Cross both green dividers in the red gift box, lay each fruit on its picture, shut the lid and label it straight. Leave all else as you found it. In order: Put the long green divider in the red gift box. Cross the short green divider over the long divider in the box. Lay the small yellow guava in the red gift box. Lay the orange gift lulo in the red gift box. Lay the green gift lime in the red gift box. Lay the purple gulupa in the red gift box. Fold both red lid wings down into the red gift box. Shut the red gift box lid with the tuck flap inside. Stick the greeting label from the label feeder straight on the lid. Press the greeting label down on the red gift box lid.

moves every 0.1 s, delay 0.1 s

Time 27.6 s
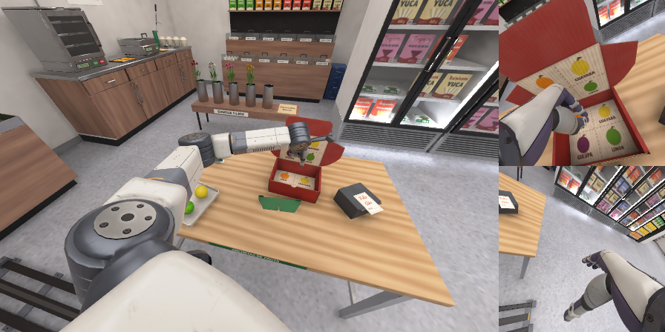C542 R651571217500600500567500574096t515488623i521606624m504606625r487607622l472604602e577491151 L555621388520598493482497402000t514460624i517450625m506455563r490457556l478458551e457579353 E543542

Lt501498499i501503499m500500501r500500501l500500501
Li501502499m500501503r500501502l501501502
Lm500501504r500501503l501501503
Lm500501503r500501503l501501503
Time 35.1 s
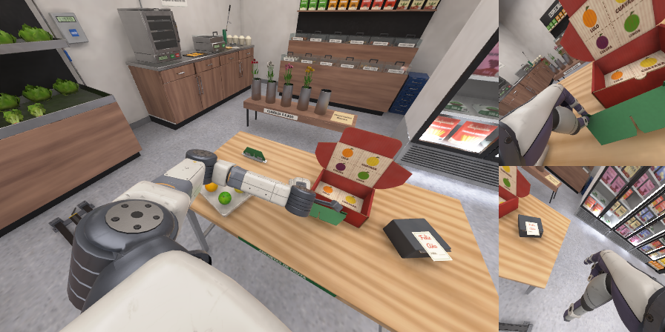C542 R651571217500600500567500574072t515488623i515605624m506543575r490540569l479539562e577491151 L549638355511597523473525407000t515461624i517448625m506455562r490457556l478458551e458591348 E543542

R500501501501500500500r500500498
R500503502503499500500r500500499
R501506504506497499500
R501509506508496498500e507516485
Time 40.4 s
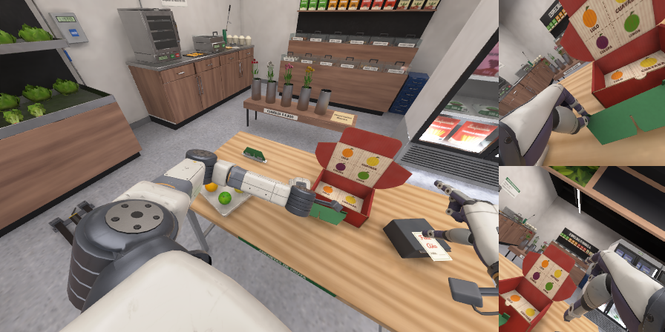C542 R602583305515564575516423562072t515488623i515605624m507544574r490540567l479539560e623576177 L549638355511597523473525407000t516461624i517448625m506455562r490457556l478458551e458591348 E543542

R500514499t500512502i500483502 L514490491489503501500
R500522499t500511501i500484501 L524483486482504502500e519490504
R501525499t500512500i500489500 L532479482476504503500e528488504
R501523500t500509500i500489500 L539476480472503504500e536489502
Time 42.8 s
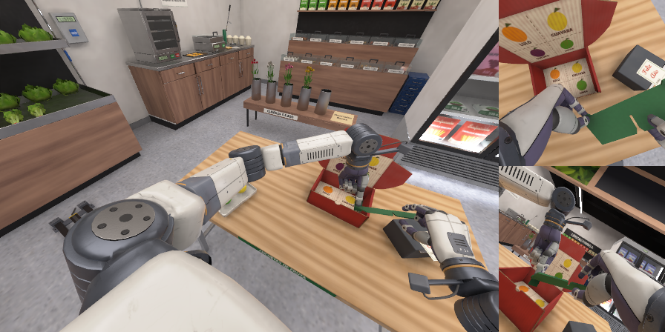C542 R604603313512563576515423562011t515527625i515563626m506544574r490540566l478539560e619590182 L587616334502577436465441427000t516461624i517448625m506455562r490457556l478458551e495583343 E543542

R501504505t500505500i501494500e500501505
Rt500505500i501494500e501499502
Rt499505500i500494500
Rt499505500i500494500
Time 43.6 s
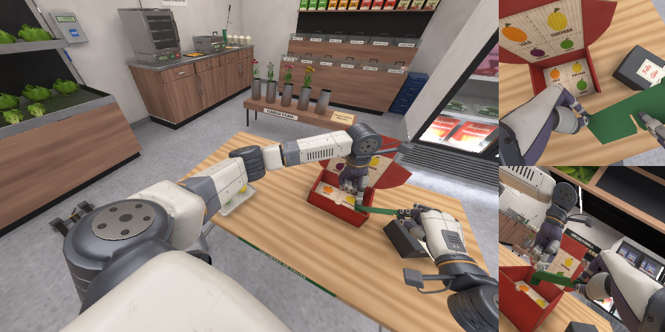C542 R605605315512563576515423561000t515537625i517551626m506544574r490540566l478539560e619591184 L587616334502577436465441427000t516461624i517448625m506455562r490457556l478458551e495583343 E543542

Rt502513495i502488496m500500497r500500497l501500497
Rt502515494i502488495m500500497
Ri502488495m500500497r500500497l501500497
Rm500500497r500500497l501500497
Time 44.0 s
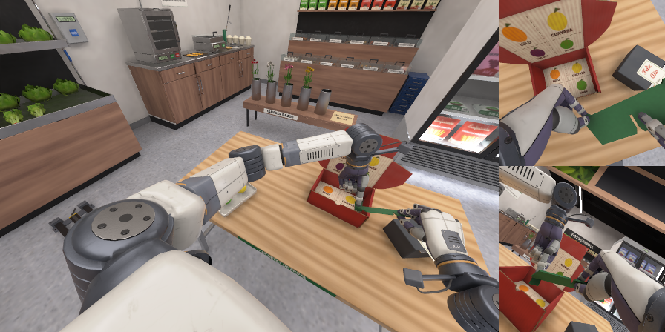C542 R605605315512563576515423561000t515537624i517550625m506544572r490540564l479539558e619591184 L587616334502577436465441427000t516461625i517448625m506455562r490457556l478458551e495583343 E543542

Rm500500497
Rt501513496m500500497r500500497l500500498 Lt501493498i501506498
Rm500500497r500500497l500500498 L500500501t500499500i500501500
Lt500502500i500498500
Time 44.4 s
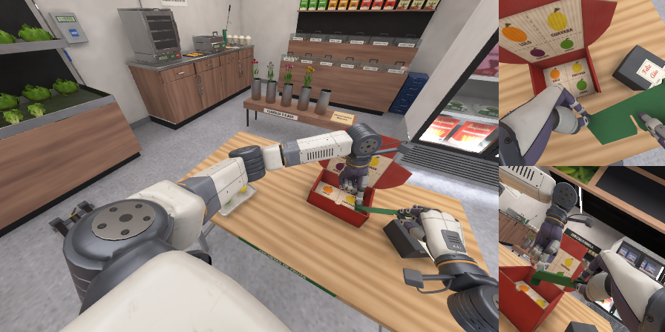C542 R605605315512563576515423561000t515538624i517550625m506544568r490540560l479539554e619591184 L587616334502577436465441427000t516461625i517448626m506455562r490457556l478458551e495583343 E543542

Rm500500497r500501497l500501498 Lt500504500i499496500
R500500500 L500496503t500510499i499488499m500501503r500501502l500501501
L500491507t500516499i498478499m500501507r500500504l501502505
Rt502513495m500501498r499501499l500501499 L500485512t500512499i499482499m500501506r500501503l500501504
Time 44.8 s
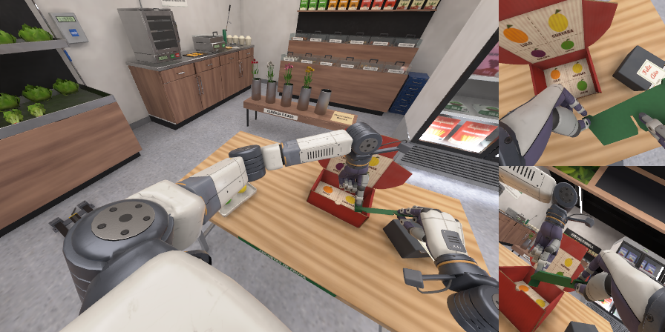C542 R605605315512563576515423561000t515538624i517550625m506544564r491541557l479540552e619592184 L587615335502577436465441427003t515468624i516443626m506456564r490458557l478459551e496583343 E543542

L499482515t500505500i500492500m500500503r500502506l501502504
L500481515m500500502l500501504
Rr500502499l500501499 L500485512i500502500m500500505r500500503l501501504
L500490507m500500502r500500502
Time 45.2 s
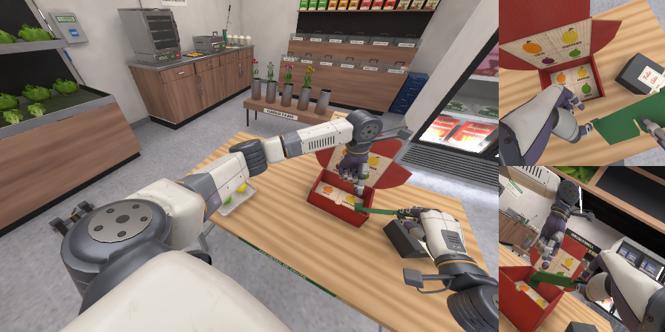C542 R605605315512563576515423561000t515538624i517550625m506545563r490541557l478541551e619591184 L587609340502577436465441427018t515477624i515430626m506456569r490460563l478461556e496579344 E543542

L500496503m500500502r500500502
L500500501m500500502l500500501
Lr500500502
hold
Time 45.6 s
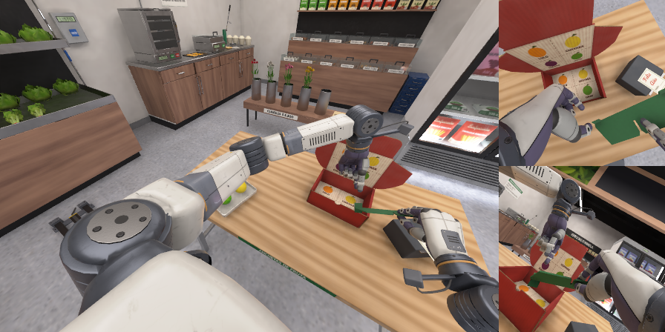C542 R605605315512563576515423561000t515538624i517550625m506545563r490543556l478542550e619592184 L587606342502577436465441427017t515476624i515430625m507457573r490459565l479461559e497577345 E543542

R500500501 L499500501t500506500i500494500
R499502508497502502500 L493501508501501501500
R498504517494504504500 L486503518503501502500
R496506526491507506500 L478506529505501503500e482496509
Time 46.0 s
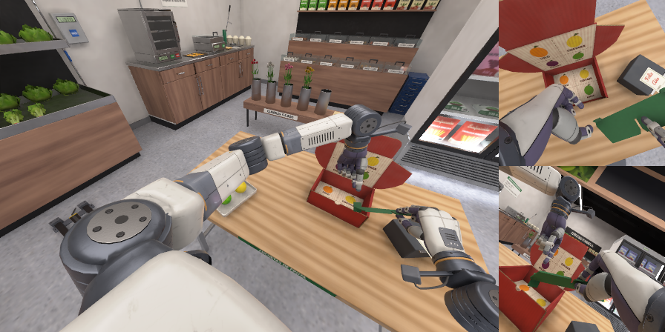C542 R604605317512565575518424563000t515538624i517550625m506545563r490543556l478542550e619591186 L585607344501578437465441427024t515481624i515425625m507457574r490459566l479461559e496577345 E543542

R496509532488508508500 L471507537506501503500e477496511
R495510538485509511500 L467507541508501503500e474495512
R496511540483510513500 L467508541509501504500
R496511542482511516500 L469508539509501504500
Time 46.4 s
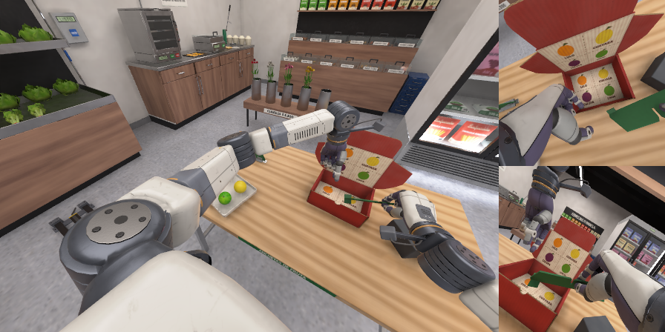C542 R603609330511579561534440572000t515538624i517550625m506545563r490543556l478542550e621588203 L573610359497583445466447422026t515482624i515424625m506457574r490459566l479461559e488575349 E543542

R497511542482511517500 L471507537508501504500
R497511542484510518500e486484557 L475507532507501503500
R497511542485510519500e482485554 L476506529507501503500
R497512541487511520500e477489552 L474507532509501504500
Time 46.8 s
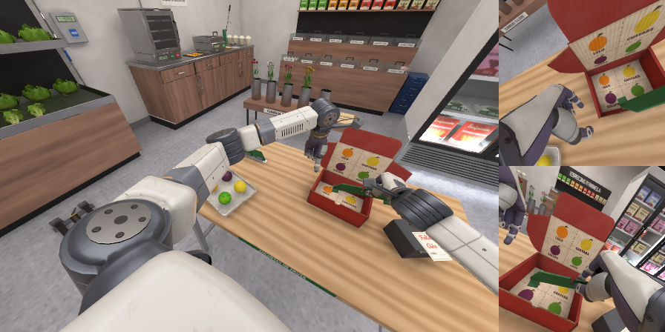C542 R601615346497592539556469577000t515538624i517550625m506545563r490543556l478542550e617582227 L561613374492588454468454417026t515482624i515424625m506457574r490459566l479461559e479574352 E543542

R496512538488510518500 L470508537511502504500
R497512530491509515500 L468509540511502504500
R498512521494507511500 L466510541512502505500
R500508510497504506500 L466510541512502505500
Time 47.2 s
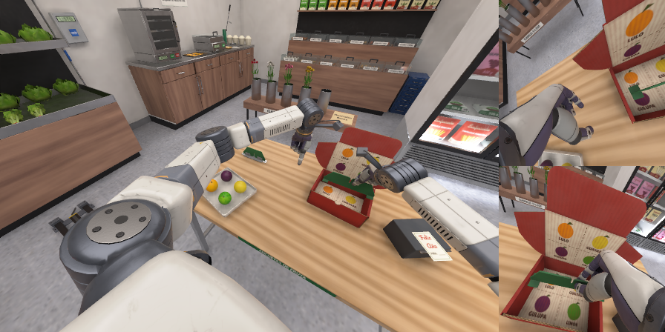C543 R599619359481594526569494572000t515538624i517550625m506545563r490543556l478542550e607579246 L551616387486593466468463413026t515482624i515424625m506457574r490459566l479461559e472574353 E543542

R501503503 L466510540513502505500e478497503
L466510540512502504500e478497502
L465509541513502504500e478499501
L466510541512502504500e481500500
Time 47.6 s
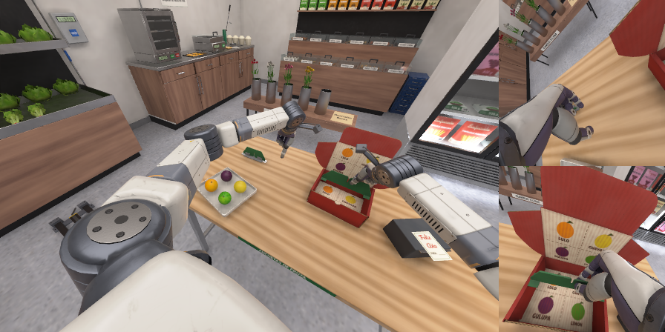C542 R598621362476594525572500570000t515538624i517550625m506545563r490543556l478542550e604579250 L534620406478596484467478408026t515482624i515424625m506457574r490459566l479461559e463573355 E543542

L466511541512502504500
Rt503513495 L466510541512502504500
L466510541512502504500
L467512540512502504500
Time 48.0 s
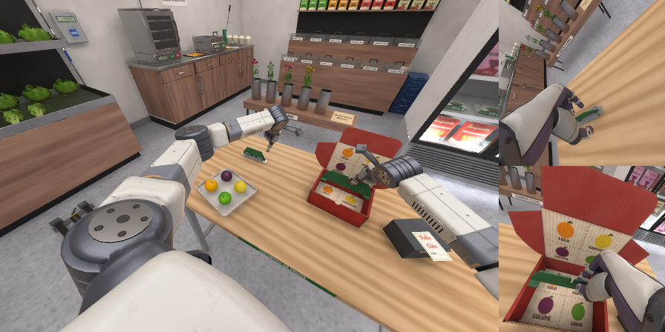C542 R598621362476594525572500570000t515538624i517550625m506545563r490543556l478542550e604579250 L520625424472596501465491407026t515482624i515424625m506457574r490459566l479461559e456573354 E543542

L469514537511502504500
L474515530510502503500
L483513520508502502500
L491509510
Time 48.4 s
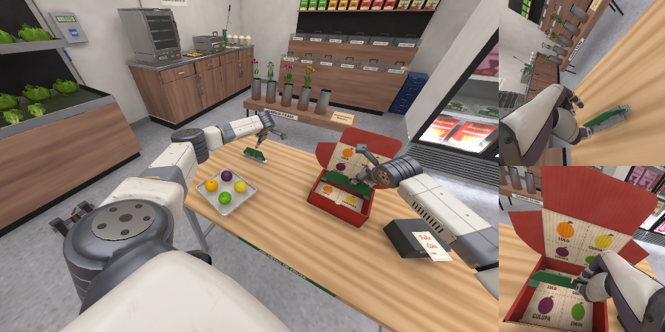C542 R598621362477594525572500570000t515538624i517550625m506545563r490543556l478542550e604579250 L509629437468594514463501407026t515482624i515424625m506457574r490459566l479461559e453575354 E543542

hold
L500500500501500500500
hold
hold
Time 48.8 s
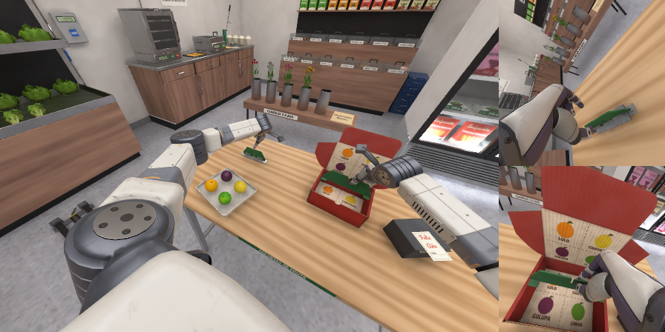C542 R598621362477594525572500570000t515538624i517550625m506545563r490543556l478542550e604579250 L506631440467593519462505408026t515482624i515424625m506457574r490459566l479461559e452576353 E543542

R502510500501500500500
R504521500502499501500
R504530499502499501500
R502532499
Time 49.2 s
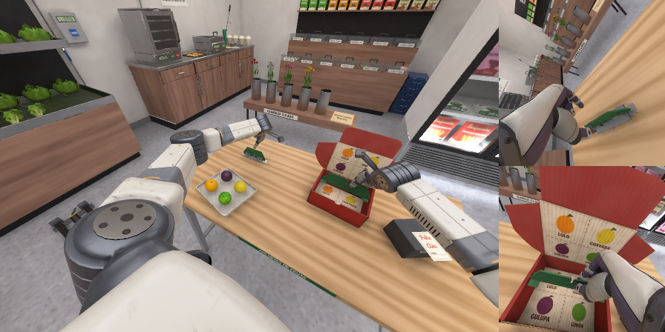C542 R599625362476594526571499570000t515538624i517550625m506545563r490543556l478542550e604581249 L507632440467593519462505408026t515482624i515424625m506457574r490459566l479461559e452576353 E543542

R500534500
R499532500e493512501
R500528500e494509501
R500522500
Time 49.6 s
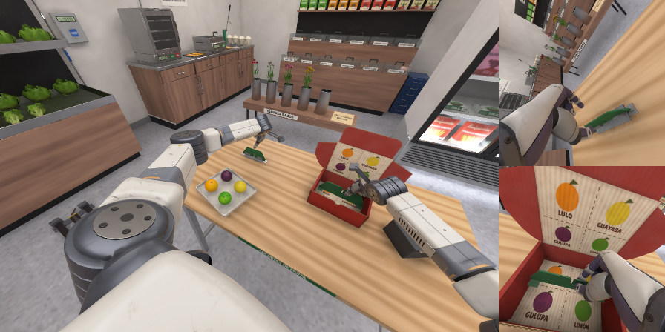C542 R599640362475593526571499570000t515538624i517550625m506545563r490543556l478542550e602587248 L507632440467593519462505407026t515482624i515424625m506457574r490459566l479461559e452577353 E543542

R500516500
R500512500
R500507500
R500503500
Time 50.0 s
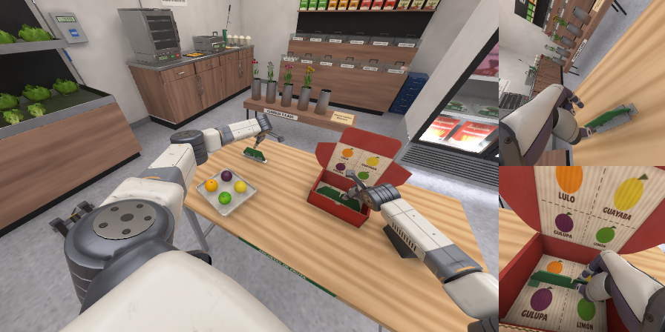C542 R599646362475593527571499570000t515538624i517550625m506545563r490543556l478542550e600590249 L507632440467593519462505407026t515482624i515424625m506457574r490459566l479461559e452576353 E543542

hold
hold
Rt501507498i501494498 L500508501t500495500i500505500
R500499500t500500501i500499500 L501516501
Rt500498500i500502500 L501521500t500495500i500505500e505505499
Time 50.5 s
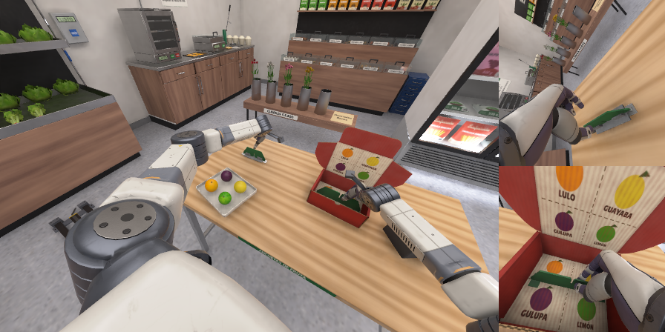C542 R600646362476593527571499570000t515538624i517551625m506545563r490543556l478542550e599591249 L506633440467593518463505407023t515480624i515427625m507457574r490459566l479461559e452577353 E543542

R501498500t500496500i499504500 L501521500t500496500i500505500
R500489500t500490499i498514499m500499503r500499502l500499501 L500519501t500496500i500505500
R500478500t500488500i498518500m500497504r500497503l501498505 L500518500i500505500
R500467500t500494500i499511500m500500505r500499505l500499504 L500514500t500496500i500505500
